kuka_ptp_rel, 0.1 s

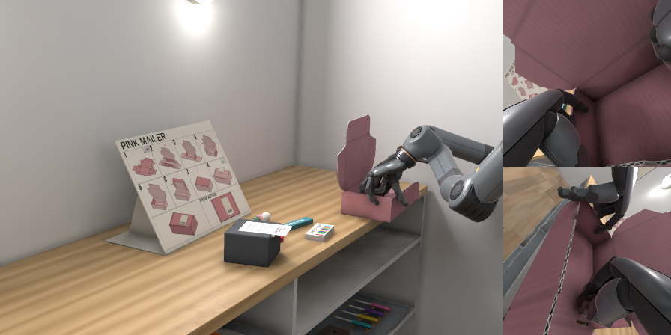R joints 14 27 -14 101 51 -65 -57, 600 -190 873, 36 -5 -93, 32 94 8, 0, tips 16 40 123, 24 54 124, 6 53 125, -13 52 121. L joints 32 3 -52 87 -15 -102 73, 545 -12 899, 0 17 -98, -93 -37 -7, 84, tips 12 30 113, 29 -101 123, 6 -39 64, -13 -52 117. Torso joints 702. Base. Camera -73 1748 1406, 50 -84 -22, -86 -52 2

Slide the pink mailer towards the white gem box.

L: PTP_REL {A1 -0.44, A2 0.90, A3 -0.21, A4 1.06, A5 0.36, A6 1.15, A7 -1.34}
L: GRIP(85.5)
L: SET_thumb({thumb_x -0.2, thumb_y -1.4, thumb_z 0.7})
